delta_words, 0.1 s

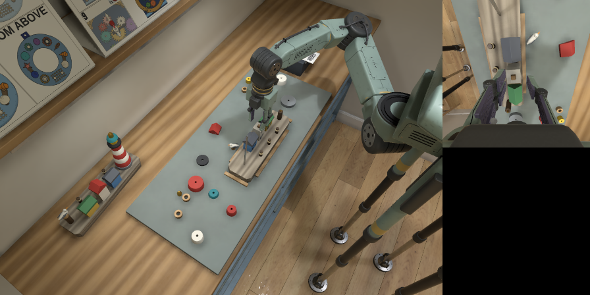R 121 844 705, 0 100 -1, -80 0 61, 41. Base. Camera 977, 0 82 57, 100 1 0

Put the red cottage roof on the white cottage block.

R left 28 up 10 away 8 cw 13 B500500500
